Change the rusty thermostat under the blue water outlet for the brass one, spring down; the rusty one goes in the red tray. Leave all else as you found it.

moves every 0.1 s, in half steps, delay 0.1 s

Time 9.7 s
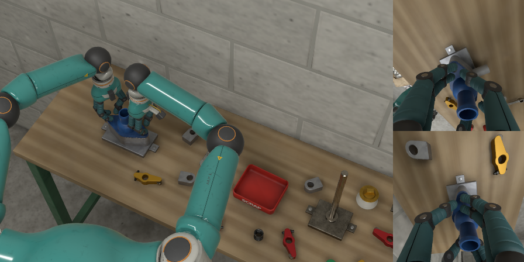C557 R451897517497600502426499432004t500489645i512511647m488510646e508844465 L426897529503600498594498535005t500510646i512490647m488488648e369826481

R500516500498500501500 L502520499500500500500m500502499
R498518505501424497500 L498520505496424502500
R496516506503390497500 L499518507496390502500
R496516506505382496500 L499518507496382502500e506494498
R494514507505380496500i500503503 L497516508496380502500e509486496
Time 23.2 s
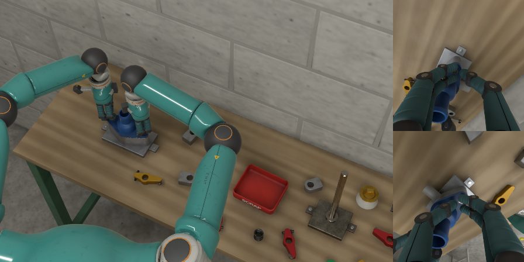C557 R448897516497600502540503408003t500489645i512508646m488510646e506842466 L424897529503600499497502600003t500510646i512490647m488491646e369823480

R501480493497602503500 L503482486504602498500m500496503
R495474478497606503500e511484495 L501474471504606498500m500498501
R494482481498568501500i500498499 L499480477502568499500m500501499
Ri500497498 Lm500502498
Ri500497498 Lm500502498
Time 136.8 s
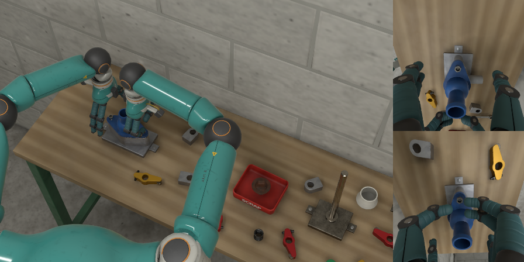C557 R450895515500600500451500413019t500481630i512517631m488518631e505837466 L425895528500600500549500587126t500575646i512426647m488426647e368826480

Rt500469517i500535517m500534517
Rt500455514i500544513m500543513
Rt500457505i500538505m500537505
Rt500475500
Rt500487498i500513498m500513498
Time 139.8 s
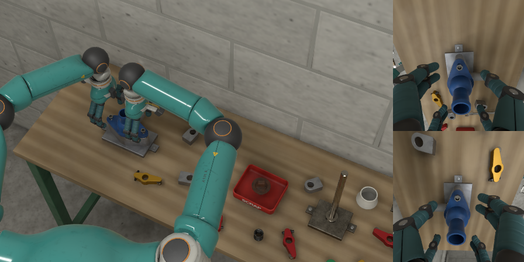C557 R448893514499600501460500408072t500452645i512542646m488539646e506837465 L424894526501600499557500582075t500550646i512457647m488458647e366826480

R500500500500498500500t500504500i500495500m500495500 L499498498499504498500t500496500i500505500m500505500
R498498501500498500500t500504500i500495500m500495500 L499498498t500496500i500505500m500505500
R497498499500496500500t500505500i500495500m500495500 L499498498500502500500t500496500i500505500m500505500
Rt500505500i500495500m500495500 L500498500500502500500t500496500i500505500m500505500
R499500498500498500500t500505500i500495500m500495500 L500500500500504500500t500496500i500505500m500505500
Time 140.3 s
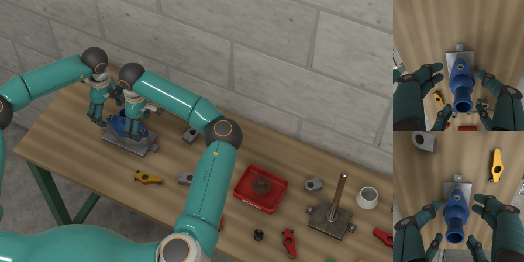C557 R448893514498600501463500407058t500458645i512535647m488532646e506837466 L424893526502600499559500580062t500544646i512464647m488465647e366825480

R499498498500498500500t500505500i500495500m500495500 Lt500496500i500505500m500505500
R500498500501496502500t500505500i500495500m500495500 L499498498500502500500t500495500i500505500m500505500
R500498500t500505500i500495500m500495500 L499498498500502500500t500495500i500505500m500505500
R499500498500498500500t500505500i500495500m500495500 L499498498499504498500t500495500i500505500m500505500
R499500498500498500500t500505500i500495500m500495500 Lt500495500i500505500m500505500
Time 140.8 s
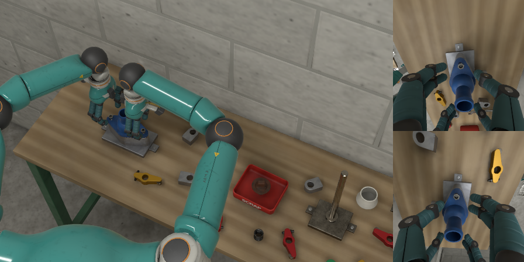C557 R448893514498600501465500406044t500466646i512528647m488525646e507837465 L424893526502600498562500579048t500537646i512472647m488472647e365825480

R498498501500496500500t500505500i500495500m500495500 L500500500500502500500t500494500i500505500m500505500
R500498500t500505500i500495500m500495500 L502498499500502500500t500494500i500505500m500505500
R499498498500498500500t500505500i500495500m500495500 L501498497500504500500t500494500i500505500m500505500
R499500498500498500500t500505500i500495500m500495500 L499498498t500494500i500505500m500505500
R500500500500498500500t500505500i500495500m500495500 L500498500500502500500t500494500i500505500m500505500
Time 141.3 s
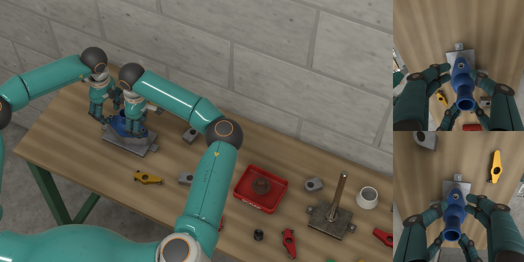C557 R447892514497600501467500405029t500473646i512521647m488518646e506837465 L424892525503600498564500577032t500528646i512479647m488479647e365825480

R500500500500498500500t500505500i500495500m500495500 L500498500t500494500i500505500m500505500
R500498500t500505500i500495500m500495500 L500500500500502500500t500494500i500505500m500505500
Rt500505500i500495500m500495500 Lt500494500i500505500m500505500
Rt500505500i500495500 Lt500494500i500505500m500505500
Rt500505500i500495500 Lt500494500i500505500m500505500
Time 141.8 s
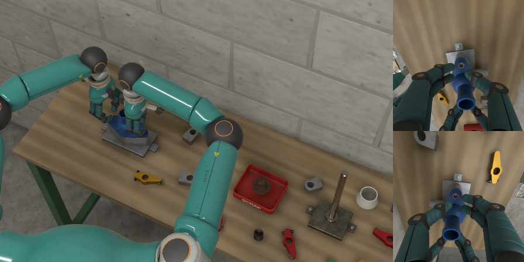C557 R447892514497600501468500405014t500481646i512513647m488511647e506836465 L424892526503600498565500576015t500519646i512486647m488487647e365825480

Rt500505500i500496500 Lt500494500i500504500m500504500
Rt500505500 Lt500494500
Rt500505500 Lt500493497i500505498m500505498
Rt500504498i500496499m500496499 Lt500498500i500501500m500501500
Rt500502500i500499500m500499500 Lt500499500
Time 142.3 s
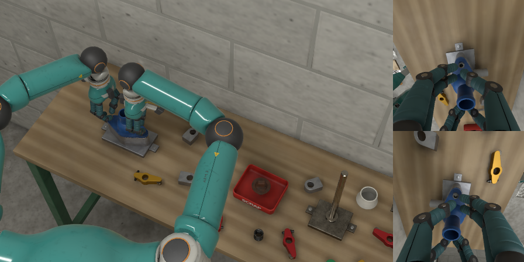C557 R447892514497600501468500405004t500488645i512509646m488509646e506836465 L424892526503600498565500576001t500510645i512492646m488492646e365825480

Ri500501500
R503508507502474499500m500502501 L503506507500474500500m500499500
R510520519504428498500i500501500 L507518521498428501500
R509526522504398498500m500501500e496514502 L504526524498398501500
R500526511504388498500e496510502 L498526516498388501500
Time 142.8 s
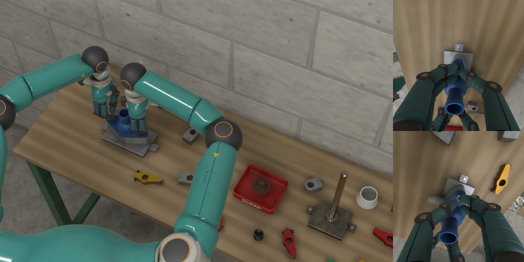C557 R449896517497600502513502401004t500489646i512510646m488509647e506839466 L425896529503600498524501597003t500510645i512491647m488491646e368827480

R496520502 L497520503498438501500
R502518499498524501500 L502520499500526500500
R507518501496590502500m500503502 L504520500502590499500i500497502
R509516501494614502500m500505503 L506518499504614498500i500496503
R508514499494618502500e509500496 L506516498504620498500i500495504
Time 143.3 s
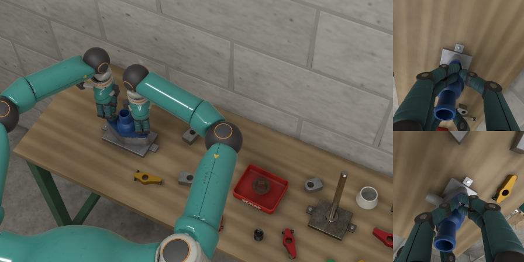C557 R450897517497600502489502401000t500489646i512506645m488506645e507840466 L426897529503600499548500588001t500510645i512494644m488491646e369829480

R509512496494620502500i500505503m500506503e508496499 L505516496501620497500i500493504
R508510494494620502500m500506503e508498499 L504514494501618497500i500493505
R508508492494616502500i500507504m500507504e506498499 L501512493503616497500i500493505
R505500496496564500500i500508504 L501504497501566497500i500492505
R500492500499476498500i500508504 L499498503498476501500
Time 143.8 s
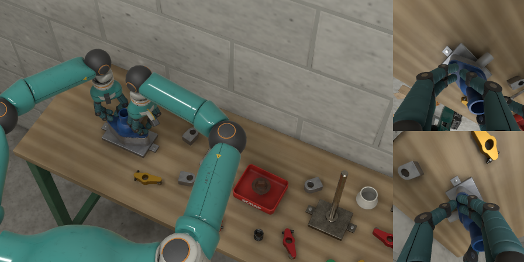C557 R451897516497600502413498450003t500489646i512508647m488509647e509838465 L426896527503600499599497514002t500510645i512492646m488491646e367830481

R495490504503412497500i500507502m500506502 L499494507496414502500
R493492505503388497500i500502500 L497496508496390502500i500493503
R493496503504382498500i500498498e492498501 L494498507496384502500e506484498
R493498503504382498500i500496498m500499499e496496500 L494500507497382503500i500498501
R492504501506384498500m500496498e493502503 L493506505497382503500i500499500
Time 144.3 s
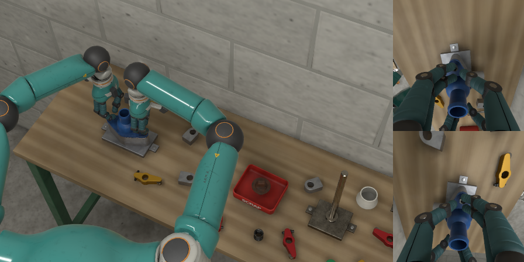C557 R450895517497600502493502400007t500489646i512511647m488514648e506838465 L425895529503600498544500590005t500510645i512485649m488491646e369827480

R491516499506386498500e493512505 L493516503496386502500i500504498
R494518501502438499500m500497499 L494516502498440501500i500505497
R503520501498528501500 L503518501502528499500i500505497
R508520503496590502500 L509514501504590498500i500504498
R510516502496614502500m500502502e506502498 L510512498504614498500i500504499
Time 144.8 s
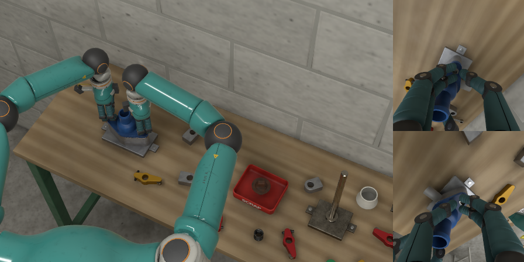C557 R449897517497600502510502401002t500489646i512508645m488508645e506840466 L425898529503600499527500596004t500510645i512488647m488492646e368828480

R509514501496620502500e507498497 L509510496503620497500i500505499
R510514498496620502500i500502502m500502502e511500495 L509504496503622497500i500506499m500499501
R508512494494618502500i500503502e508502499 L508500494503618497500i500508498
R508508494494616502500m500503502e506500499 L508496492503616497500
R506502498498564501500i500505503 L505490496502564499500i500509497
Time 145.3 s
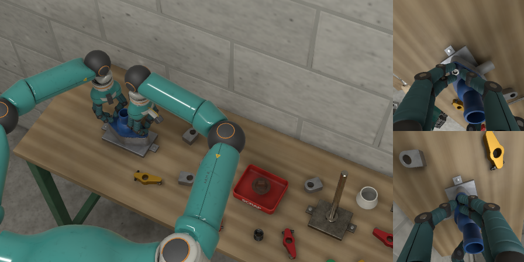C557 R451897516497600502417498444002t500489646i512507645m488508646e508839465 L426898527503600498598497521005t500510645i512487648m488490647e367831481

R501492502502476499500 L505480502500476500500i500509497
R498488505503414497500i500505502m500503502 L506480504498414501500i500509497
R493492505503390497500i500502500m500501500 L502490506496390502500i500508497
R493498505504384498500i500499499m500499499e489498505 L497498508496384502500i500502499
R493500505504382498500e494496501 L494500507496382502500i500497501
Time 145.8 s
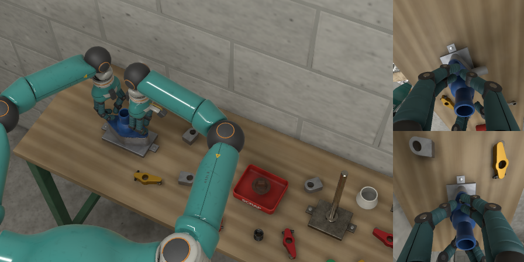C557 R450896517497600502471501404005t500489646i512511647m488510647e507839465 L426895529503600498563499578000t500510645i512496645m488490647e368829480

R490504502506384498500e493502503 L492506506496384502500i500495502
R491516499506386498500e494512502 L493514503496388502500
R496520500501438497500 L494520501
R503516503500528500500 L502518499501528502500i500497501
R510518502496590502500i500499500 L506518498502590499500i500496502
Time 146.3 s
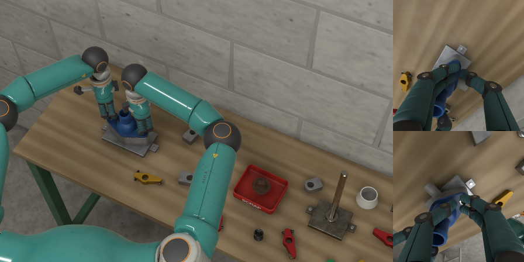C557 R449897517497600502530503405003t500489646i512509646m488509646e506840466 L425897529503600499508501600001t500510645i512494644m488490647e369828480

R511516500495614504500e512504497 L508518499504614498500i500495503
R511516500494620502500e510500498 L507516497504620498500i500493504
R510514498494622502500m500502502e508502499 L505516496502622499500i500493504e496510502
R509512496494620502500i500504502e508502499 L504514494501620497500i500492505e494508502
R509508496496616502500i500506503m500503502e506498499 L503510492501616497500i500492505
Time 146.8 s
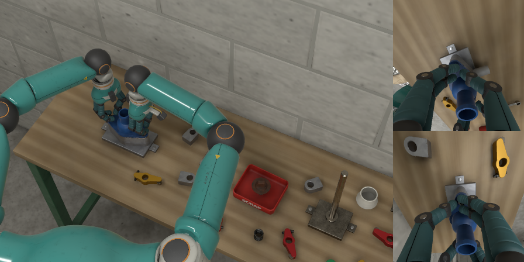C557 R450897516496600502430499428001t500489646i512506645m488507646e508840465 L426897528503600499591498541002t500510645i512493644m488490647e368830480

R506502498497564499500m500504502 L501504497501564497500i500491505
R502492504499474498500i500506503m500504502 L501496502498476501500
R491482499501412497500i500506502 L496486500496412502500i500492504
R479472487504390498500i500502500 L486476488496390502500i500493503
R478476483504410498500i500499499m500501500e494484501 L484476483498410501500i500501500
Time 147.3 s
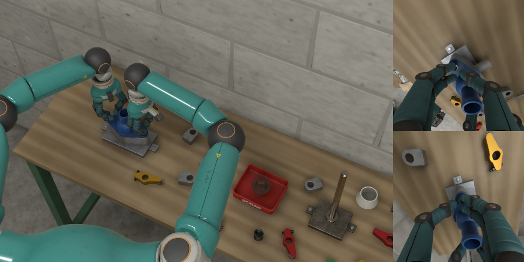C557 R449894515497600502451500413006t500489646i512512648m488511648e507839465 L425893527503600499578498562006t500510645i512485649m488490647e366827480

R489488489502456499500i500497499m500499499 L491490489498456501500i500505498
Rm500498499 Li500505497
R501502502500500500500 Li500504498
L501500502
R503506507502474499500 L501506508500474500500
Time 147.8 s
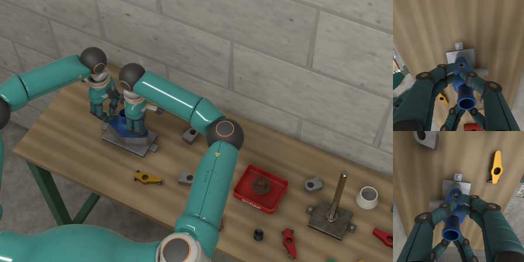C557 R447892514497600502469501405004t500489646i512510647m488510647e507837465 L424892525503600498565499576003t500510645i512490647m488490647e364825480

R511518521504430498500 L506518524498428501500
R511528521503398497500 L505528528496398502500
R502528510503388497500e493514503 L500528515497390503500
R496520502 L497522503
R501520502500526500500 L501518497500526500500
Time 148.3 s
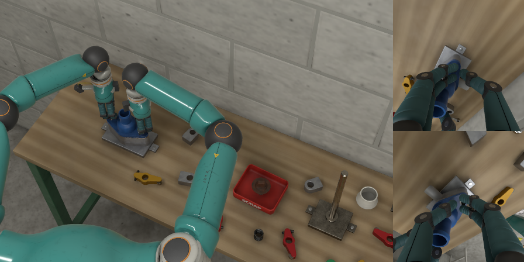C557 R449896517497600502541503409003t500489646i512509647m488508645e506840466 L425896529503600499497501600002t500510645i512493645m488490647e369827480

R505520502496590502500 L504518500501590497500i500497501
R508518503495614504500m500503503e508506499 L506518499503614497500i500496502
R509518501495620504500m500504503e510502498 L507516497504620498500i500495503
R510514498496620502500m500505503e511500495 L505514496504620498500i500494505
R509512496496618500500m500505503e507502497 L504512494501620497500i500493505
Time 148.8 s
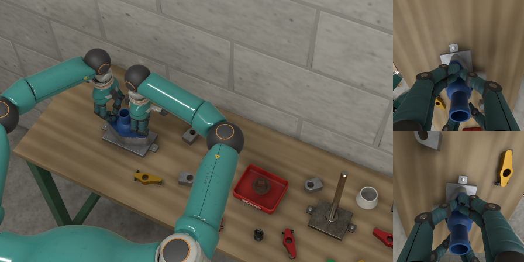C557 R450897516497600503448500415002t500489646i512508646m488507645e508840465 L426897528503600499580498560002t500510645i512493644m488490647e368830480

R507508495494616502500i500502501e506500499 L501510493501616497500i500493505
R506502498496564502500i500503501m500505503 L501504497502564499500i500493505
R501492502499476498500m500506503 L500496504500478500500i500493505
R498490505503412497500i500503501 L499494507496414502500i500493504e507486497
R493492505503388497500i500501500 L495496509496388502500
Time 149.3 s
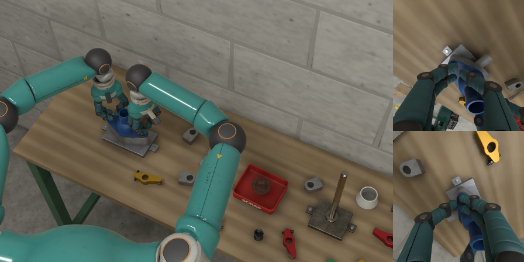C557 R451896517497600502433499426005t500489646i512510647m488511648e508839465 L426896528503600498590498544004t500510645i512489648m488490647e368829480

R493496503503384497500i500499500m500502500 L494498507496382502500
R493500503506382498500m500499499e493500503 L493500505496382502500i500501499
R493506503506384498500m500497498e494500502 L493506505496386502500i500502498
R491514499504388498500e494506502 L491514504496388502500i500503497
R493518499502440499500m500498499 L494518502499438503500i500502498
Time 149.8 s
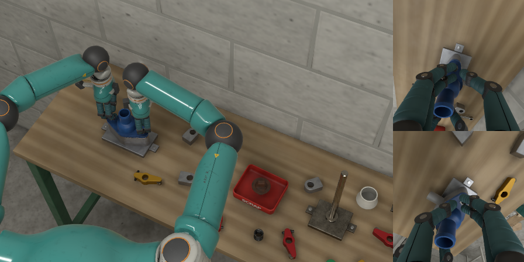C557 R449896517497600502535503406004t500489646i512510647m488510646e506840466 L425896529504600499503501600004t500510645i512489647m488490647e368827480

R501520502498526501500 L502520499500528500500i500501499
R507520501496590502500 L506520499502590499500i500501501
R508520503496614502500 L507518501504614498500i500500502
R509518501494620502500m500503504e508502499 L508516499504620498500
R508516499494620502500m500504504e508500499 L505516496503622497500i500496503e496510502
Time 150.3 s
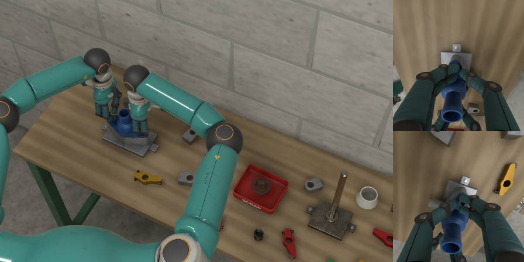C557 R450898516497600502467501405002t500489646i512508646m488507645e507841465 L426897528503600499565499576001t500510645i512494644m488490647e369829480

R509512496496618502500m500505504e511500495 L504514494501620497500i500496504
R507508497496616502500i500502501e509500496 L502510495501616497500i500495504
R506502498496564502500i500503501m500506503e503498501 L503504497501564497500i500495504
R502494504499476498500m500506503 L502496504500476500500i500494504
R498490505503414497500m500506502 L499492507496414502500
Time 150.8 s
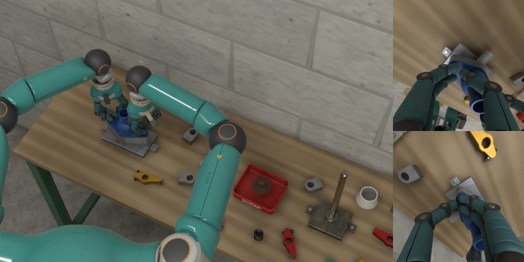C557 R451897516497600502420499440004t500489646i512510647m488509648e508840465 L427896528503600499597497526003t500510645i512491647m488490647e368829480

R494492507503390497500 L497494508496390502500i500495503
R493496505503384497500i500499500e490496502 L494498507496384502500i500498500
R493500503504382498500m500499499e494496501 L494500507497382503500i500502498
R492506501504382498500m500497498e493502503 L493506505497384503500i500503498
R491516499506388498500m500497498e494510502 L493516503496388502500
